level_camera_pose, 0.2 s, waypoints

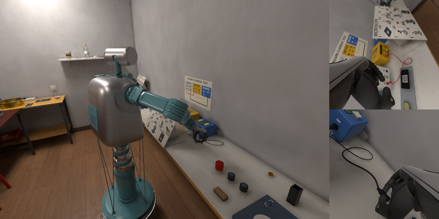R 220 586 887, 9 98 -17, 97 -4 25, 1, tips 17 35 106, 19 56 108, 6 45 63. L -258 445 1624, 19 94 28, -83 0 56, 9, tips 18 -30 106, 18 -64 108, 6 -44 74. Base. Camera 698, -1 36 93, 100 4 0
R555646472509598483597496525001t500500500i500500500m500500500 L436611656519594528417500556009t500500500i500500500m500500500 B500500500

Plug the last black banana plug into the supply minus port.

R557641479511598485592496540000t501504499i501496498
